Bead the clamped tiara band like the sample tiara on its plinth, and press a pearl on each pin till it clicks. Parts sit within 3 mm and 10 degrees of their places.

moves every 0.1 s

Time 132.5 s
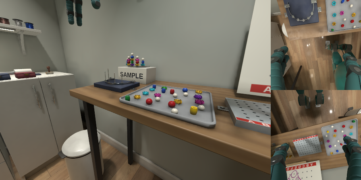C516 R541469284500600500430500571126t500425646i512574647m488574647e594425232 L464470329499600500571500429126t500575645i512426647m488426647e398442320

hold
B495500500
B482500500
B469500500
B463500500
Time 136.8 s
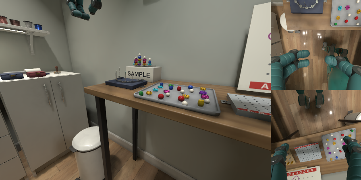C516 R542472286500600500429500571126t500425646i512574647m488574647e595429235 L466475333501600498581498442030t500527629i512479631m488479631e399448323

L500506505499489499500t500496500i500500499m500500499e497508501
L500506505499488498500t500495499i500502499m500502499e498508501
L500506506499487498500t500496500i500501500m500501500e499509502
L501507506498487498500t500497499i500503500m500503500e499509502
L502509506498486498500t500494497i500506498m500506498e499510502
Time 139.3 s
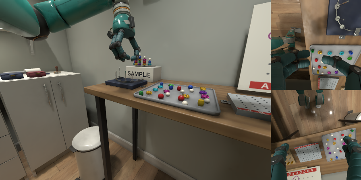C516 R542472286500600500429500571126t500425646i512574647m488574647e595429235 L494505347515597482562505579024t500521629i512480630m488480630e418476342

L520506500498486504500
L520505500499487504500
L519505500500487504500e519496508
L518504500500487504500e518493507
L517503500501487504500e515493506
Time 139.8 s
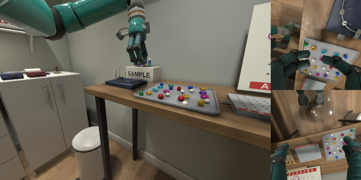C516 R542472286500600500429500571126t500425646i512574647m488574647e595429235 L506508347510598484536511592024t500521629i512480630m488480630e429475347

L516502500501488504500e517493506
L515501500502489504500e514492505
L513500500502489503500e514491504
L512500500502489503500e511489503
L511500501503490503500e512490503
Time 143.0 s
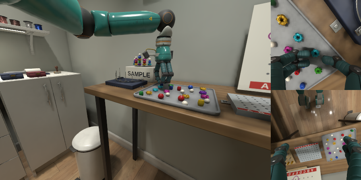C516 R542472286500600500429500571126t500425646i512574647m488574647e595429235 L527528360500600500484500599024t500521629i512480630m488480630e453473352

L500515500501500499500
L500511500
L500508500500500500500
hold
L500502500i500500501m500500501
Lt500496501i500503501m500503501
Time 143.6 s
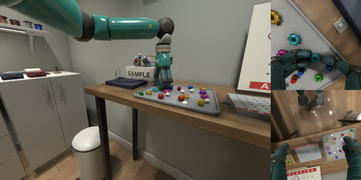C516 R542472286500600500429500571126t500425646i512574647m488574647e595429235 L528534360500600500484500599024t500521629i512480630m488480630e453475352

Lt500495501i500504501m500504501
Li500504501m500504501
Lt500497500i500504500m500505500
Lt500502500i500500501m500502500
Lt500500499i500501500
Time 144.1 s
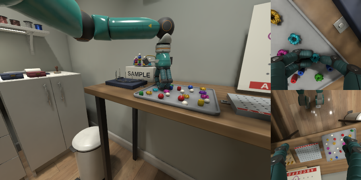C516 R542472286500600500429500571126t500425646i512574647m488574647e595429235 L528534360501600500484500599016t500517630i512484630m488485631e453475352

hold
Lt500498499i500501500
hold
hold
L499495501m500501500e500494500
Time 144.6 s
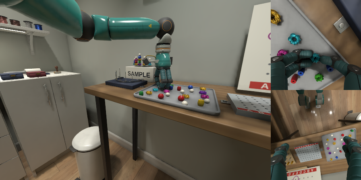C516 R542472286500600500429500571126t500425646i512574647m488574647e595429235 L528534360501600500484500599016t500517629i512484630m488485630e453475352

L499485501
L498472501i500502500
L494465501500499500500
L481465506500497500500
L467469511500496500500
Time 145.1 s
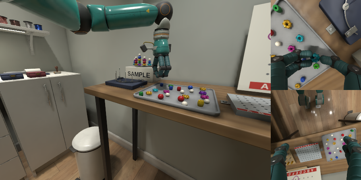C516 R542473286500600500429500571126t500425646i512574647m488574647e595429235 L525522361500600500483500599016t500517629i512485631m488485631e449468352

L459474514500495500500
L457479515499495500500
L458484515499495500500
L461489514500495500500
L470497511500496501500
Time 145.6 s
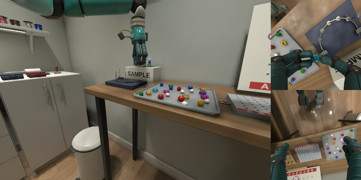C516 R542473286500600500429500571126t500425646i512574647m488574647e595429235 L501509369501600500473500596015t500517629i512485631m488485631e430458346

L479503508500497501500
L490504504
L497502501
hold
L500500500
L500501500
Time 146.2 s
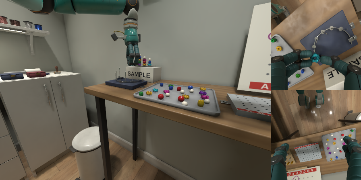C516 R542473286500600500429500571126t500425646i512574647m488574647e595429235 L495510371500600500470500595015t500517629i512485631m488485631e426457344

L501508498
L503516497t500498500i500502498
L502518498
L501516499
L500512500
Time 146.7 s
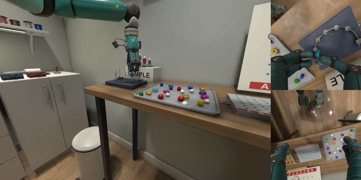C516 R542473286500600500429500571126t500425646i512574647m488574647e595429235 L496518370500600500470500595013t500516629i512486629m488486630e426458344

L500510500t500499499i500501500m500502499
L500511500t500497500i500501501m500503500
L500513500t500496501i500503502m500505501
L500514500t500496501m500504501
L500514500t500496500i500504500m500505500
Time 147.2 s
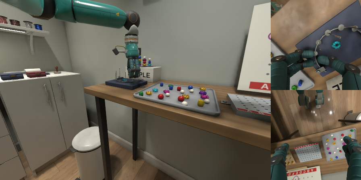C516 R542473286500600500429500571126t500425646i512574647m488574647e595429235 L496525370500600500470500595005t500512630i512489631m488490631e426460344

L500511500t500496500i500505500m500506500
L500506500t500496500i500505500
Lt500496500i500505500
Lt500500499i500501499m500501499
L500500500t500499499i500501499m500502499
Lt500502499i500497499m500498499
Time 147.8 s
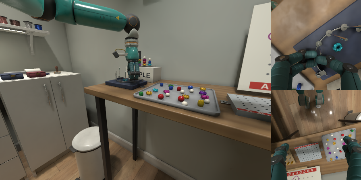C516 R542473286500600500429500571126t500425646i512574647m488574647e595429235 L496527370500600500470500595000t500508629i512494630m488496630e426461345

Lt500508501i500491500m500491500
Lt500513501i500487501m500485500
Lt500511500i500489501m500487500
Lt500506500m500492500
Li500497500
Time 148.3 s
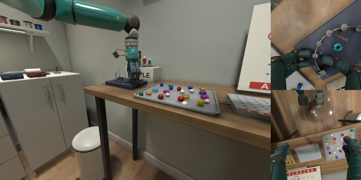C516 R542473286500600500429500571126t500425646i512574647m488574647e595429235 L496527370500600500470500595022t500520630i512482631m488481630e426461344

Lt500501500
Li500499500
hold
L500499500
L500495500
L500489500500499500500
L498482501501492500500
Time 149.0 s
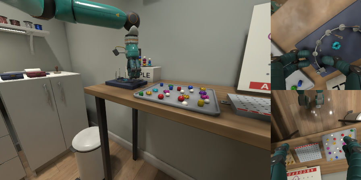C516 R542473286500600500429500571126t500425646i512574647m488574647e595429235 L496524370500600500468500595024t500521629i512480631m488480630e426460344

L496478503501483500500
L492479509502470500500
L487483514503460500500
L484489516504455501500
L485494516504454502500
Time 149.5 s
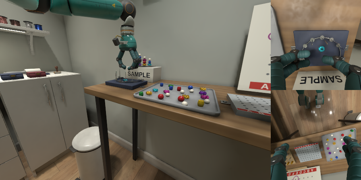C516 R542473286500600500429500571126t500425646i512574647m488574647e595429235 L490515377497600506416494554024t500521629i512480631m488480630e423457343

L488499514503459502500
L492502510502467501500
L495502505502480501500
L498501501501493501500
hold
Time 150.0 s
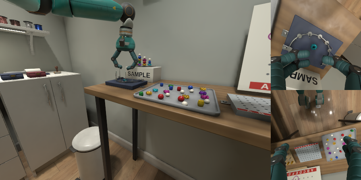C516 R542473286500600500429500571126t500425646i512574647m488574647e595429235 L486515380492599507402491515024t500521629i512480631m488480630e424457343

hold
L500509500500500501500
L499518501500499502500
L499522501
L500522500
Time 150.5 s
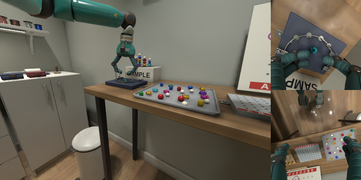C516 R542473286500600500429500571126t500425646i512574647m488574647e595429235 L486523381490599506402489514024t500521629i512480631m488480630e425459344

L500520500
L500516500
L500512500
L500508500
L500504500
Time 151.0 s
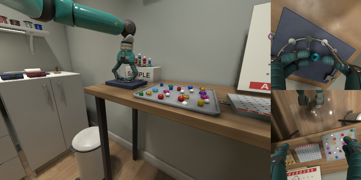C516 R542473286500600500429500571126t500425646i512574647m488574647e595429235 L486530381490599506402489514024t500521629i512480631m488480630e425462344

hold
hold
Lt500494500i500505500m500505500
hold
Li500505500m500505500
Lt500497500i500505500m500505500
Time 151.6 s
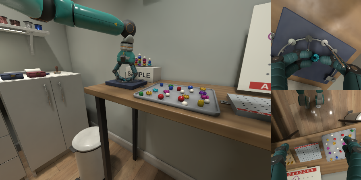C516 R542473286500600500429500571126t500425646i512574647m488574647e595429235 L486530381490599506402489514014t500516630i512485631m488485631e425462344

Lt500502500i500501500m500501500
Lt500500498i500500499
Lm500500499
Lt500497499i500502499m500502499
Lt500498500i500502500
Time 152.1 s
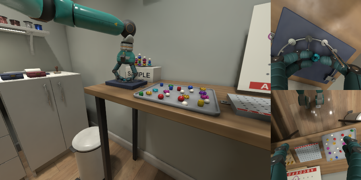C516 R542473286500600500429500571126t500425646i512574647m488574647e595429235 L486530381490599506402489514014t500516629i512486630m488486630e425462344

hold
hold
L500496500
L500490500
L500483500
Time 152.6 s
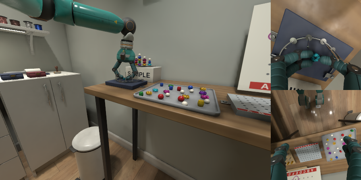C516 R542473286500600500429500571126t500425646i512574647m488574647e595429235 L486527380490599506402489515013t500516629i512486631m488486630e425461344

L500478499500502500500
L503474496500513500500
L507473492500526500500
L511476489500535500500
L514479486500541501500e500491498
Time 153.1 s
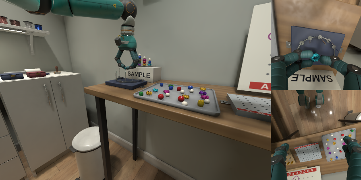C516 R542473286500600500429500571126t500425646i512574647m488574647e595429235 L489514378493599509412490547013t500516629i512486631m488486630e424457343

L516483484500544501500
L515488484500544500500
L511498488500537500500
L507505493500528500500
L504505497500515500500
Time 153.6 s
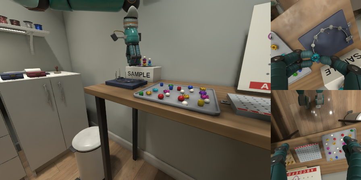C516 R542472286500600500429500571126t500425646i512574647m488574647e595429235 L496510371501599512466489593013t500516629i512486631m488486630e424455342

L501501499500505500500
hold
hold
L499509500
L499518500500499500500
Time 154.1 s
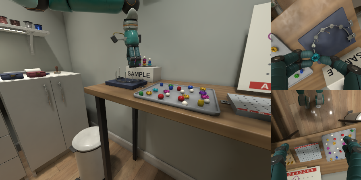C516 R542472286500600500429500571126t500425646i512574647m488574647e595429235 L496513370501599512470489595013t500516629i512486631m488486630e423455342

L499519500
L500515500
L500513500
L500512500
L500515500
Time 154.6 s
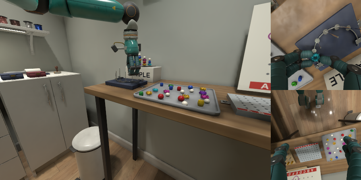C516 R542472286500600500429500571126t500425646i512574647m488574647e595429235 L496521370502599512470489595013t500516629i512486631m488486630e423457343

L500517500
L500514501
L500510500t500499500
L500505500i500501500m500501500
Lt500501500i500499500m500499500
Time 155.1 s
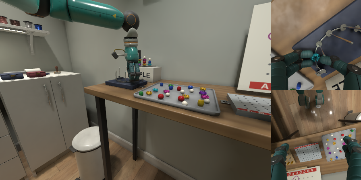C516 R542472286500600500429500571126t500425646i512574647m488574647e595429235 L496527370501599512470489595013t500516629i512486631m488486631e423459343

Lt500503500i500497500m500497500
Lt500504500i500496500m500496500
Lt500504500i500495500m500495500
hold
hold
hold
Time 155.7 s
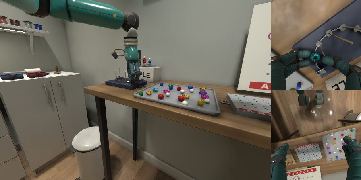C516 R542472286500600500429500571126t500425646i512574647m488574647e595429235 L496527370502599512470489595023t500521629i512481631m488480631e423459343

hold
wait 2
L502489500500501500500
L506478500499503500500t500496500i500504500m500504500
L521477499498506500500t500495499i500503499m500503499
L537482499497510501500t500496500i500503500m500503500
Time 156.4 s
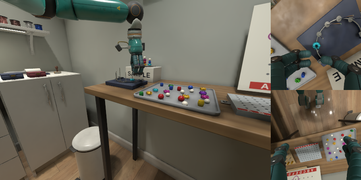C516 R542472286500600500429500571126t500425646i512574647m488574647e595429235 L503519370502600510476491597018t500517629i512483630m488483630e427460345

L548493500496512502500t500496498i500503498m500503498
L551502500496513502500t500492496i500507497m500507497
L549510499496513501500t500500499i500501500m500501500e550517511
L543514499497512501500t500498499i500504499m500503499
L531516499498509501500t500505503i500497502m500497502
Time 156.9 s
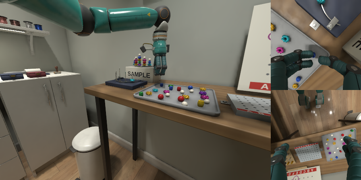C516 R542473286500600500429500571126t500425646i512574647m488574647e595429235 L528522370501600501500499600009t500513627i512487629m488487629e453470352

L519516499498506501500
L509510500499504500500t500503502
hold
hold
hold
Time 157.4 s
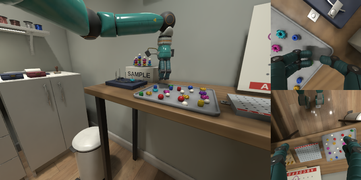C516 R542473286500600500429500571126t500425646i512574647m488574647e595429235 L531526369500600500505500600015t500517629i512484630m488484630e459473352

hold
L495499494496502500500
L489497487492505501500
L483496481489506501500
L480497478488507501500
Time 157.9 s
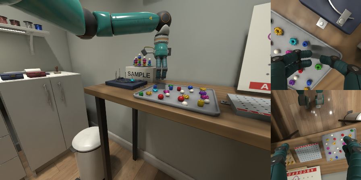C516 R542473286500600500429500571126t500425646i512574647m488574647e595429235 L526524363499599487512513599015t500517629i512484630m488484630e455473352

L483500481489506502500
L488502486490505502500
L495501493
L498501498498501500500
L500500500
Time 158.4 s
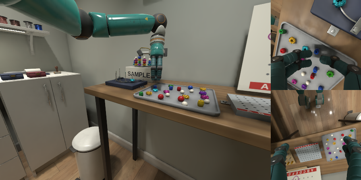C516 R542473286500600500429500571126t500425646i512574647m488574647e595429235 L521525357496597476518524595015t500517629i512484630m488484630e451474352

hold
L500501500
L500508498500504500500
L500515497500507501500
L500517498500505501500
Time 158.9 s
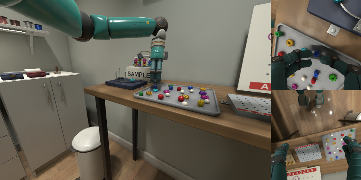C516 R542473286500600500429500571126t500425646i512574647m488574647e595429235 L521529357494597476523524594015t500517629i512484630m488484630e452475352

L500515499501502500500
L500511500
L500507500
hold
L500501500
Lt500495500i500504500m500504500
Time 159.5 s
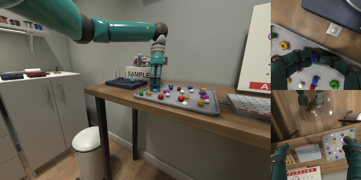C516 R542473286500600500429500571126t500425646i512574647m488574647e595429235 L521533357494597477524523594015t500517629i512484630m488484630e452477352

Lt500494500i500505500m500505500
Li500505500m500505500
Lt500496500i500505500m500505500
Lt500502500i500502500m500499500
Lt500500499i500501499m500501499
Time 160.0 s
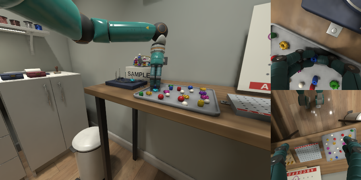C516 R542473286500600500429500571126t500425646i512574647m488574647e595429235 L521533357494597478524523594005t500511630i512489631m488489631e452477352

hold
Lt500498499i500501499m500502499
hold
hold
L500492500500499500500m500501500
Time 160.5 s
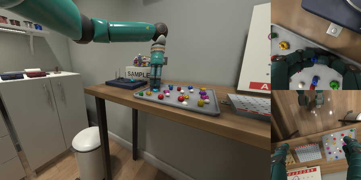C516 R542473286500600500429500571126t500425646i512574647m488574647e595429235 L521533357494597477524523594005t500512629i512489630m488489630e452477352

L497483501499497500500
L489475506499492500500
L480470511500487500500
L471467515500483500500
L465468517500480500500
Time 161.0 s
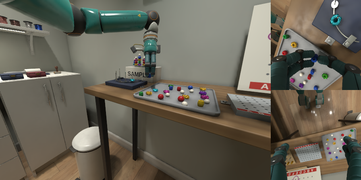C516 R542473286500600500429500571126t500425646i512574647m488574647e595429235 L515521360498597476510524597005t500512629i512489630m488489630e443470351

L464472519500479500500
L466477518500480500500
L472488514499483500500
L480497511499487500500
L490501506500492500500
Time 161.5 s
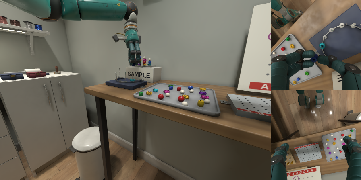C516 R542473286500600500429500571126t500425646i512574647m488574647e595429235 L497510370507597477473524593005t500512629i512489630m488489630e429461346

hold
L500500500
hold
L500501500
L500509501
L500516501
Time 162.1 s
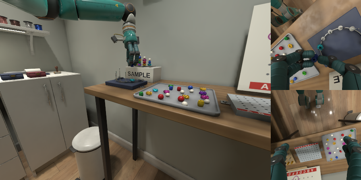C516 R542473286500600500429500571126t500425646i512574647m488574647e595429235 L496511370507597477470524593005t500512629i512489630m488489630e428461345

L500517501
L500514501
L500512500
L500510500
L500511500
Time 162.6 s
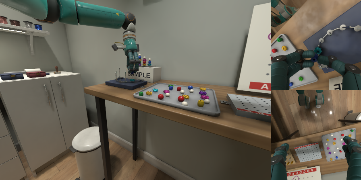C516 R542473286500600500429500571126t500425646i512574647m488574647e595429235 L496519370507597477470524592005t500512629i512489630m488489630e427462345

L500512500
L500511500
L500508500t500499500
Lt500499500
Lt500501500i500499500m500499500
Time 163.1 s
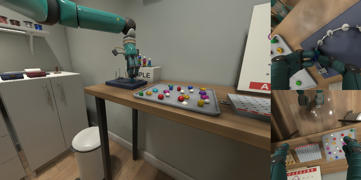C516 R542473286500600500429500571126t500425646i512574647m488574647e595429235 L496524370507597477471524593005t500512629i512489630m488489630e427464346

Lt500503500i500498500m500498500
Lt500504500i500496500m500496500
hold
Lt500502500i500497500m500497500
hold
Lt500501500
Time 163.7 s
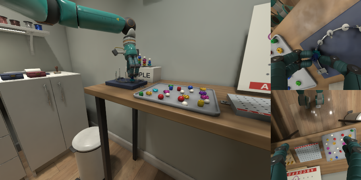C516 R542473286500600500429500571126t500425646i512574647m488574647e595429235 L496524370507597477470524593015t500516629i512485630m488484631e427464346

hold
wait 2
L500488500
L502477497501501500500t500504500i500496500m500496500
L509475482503505501500t500505500i500495500
L517480466505508502500i500496500
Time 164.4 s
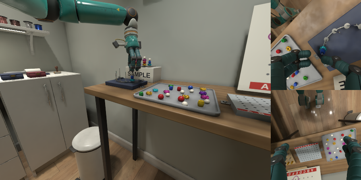C516 R542473286500600500429500571126t500425646i512574647m488574647e595429235 L499515365505598480475521595022t500520629i512481631m488481631e427462345

L522494457506510501500m500498500e507496502
L524508453506511501500
L523517454506511501500
L520521460506510501500
L515521471505508500500
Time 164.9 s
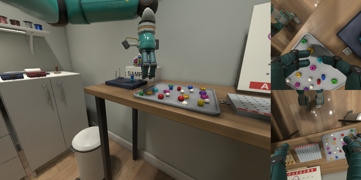C516 R542472286500600500429500571126t500425646i512574647m488574647e595429235 L510521342500600492494508600024t500521629i512480631m488480631e434464348

L509518482503505500500
L504511492501503500500
hold
hold
hold
L500508499
